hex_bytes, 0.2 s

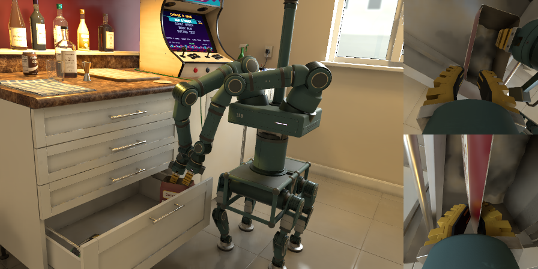R -108 733 1593, -32 95 -3, -14 -8 -99, 3. L -32 671 1488, -35 93 9, 19 -2 98, 26. Camera 936, 2 28 96, 100 -6 0

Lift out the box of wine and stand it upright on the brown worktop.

800801800800800800FFF80280880C800800800B8B
